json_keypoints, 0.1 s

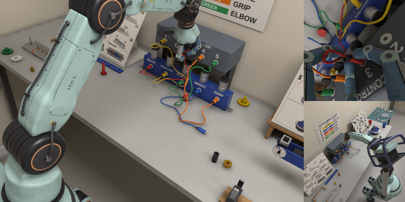R 617 -37 186, 36 5 -93, 92 14 36, 22, tips 0 -31 140, 14 -2 138, -11 -5 137. Base. Camera -253 -500 729, 63 44 -64, 62 -78 8
{"arm": {"points": [573.5, -43.0, 298.2, 597.5, -39.5, 178.9, 635.7, -33.6, 193.9], "thumb": [0.0, -30.6, 140.5], "index": [13.7, -2.0, 138.2], "middle": [-10.8, -4.8, 136.8]}, "base": [0.0, 0.0, 0.000]}

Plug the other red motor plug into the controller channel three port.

{"arm": {"points": [571.9, -42.6, 298.2, 603.1, -37.9, 181.7, 627.0, -34.3, 191.2], "thumb": [0.0, -30.1, 140.4], "index": [0.2, 0.5, 133.2], "middle": [0.5, 0.1, 133.1]}, "base": [0.1, 0.0, 0.000]}
